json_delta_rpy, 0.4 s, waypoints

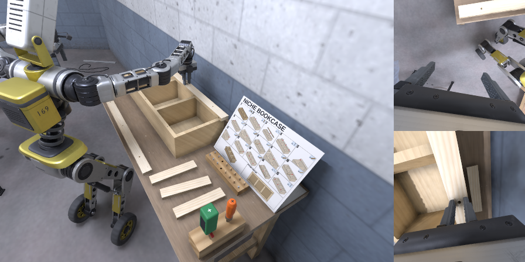R 592 -353 171, 1 0 -100, 83 -56 0, 20. L 327 302 272, 1 0 -100, -82 -57 0, 110. Base. Camera -441 -876 810, 68 30 -66, 41 -91 1

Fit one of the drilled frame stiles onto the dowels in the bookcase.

{"right": {"position": {"x": -5.0, "y": -13.2, "z": 20.0}, "rotation": {"roll": 0.3, "pitch": 0.3, "yaw": 0.0}, "grip": 0.66}, "left": {"position": {"x": 2.9, "y": -1.6, "z": -0.3}, "rotation": {"roll": 0.2, "pitch": 0.3, "yaw": 0.0}}, "base": {"forward": 0.1, "left": 0.0, "turn_left": 0.0}}
